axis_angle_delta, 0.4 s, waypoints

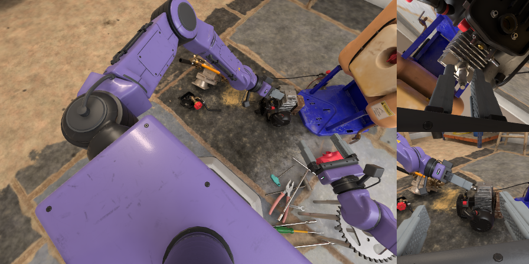R 478 -114 305, 60 77 -20, 80 -59 11, 94. L 650 89 183, 58 -66 -47, 47 75 -47, 24. Camera 92 40 809, 28 26 -92, 69 -73 0

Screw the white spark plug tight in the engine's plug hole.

right position: 0.0 0.0 0.0; rotation: -0.38 0.89 -0.23 0.1
left position: 0.0 0.0 0.0; rotation: -0.58 0.66 0.47 63.9
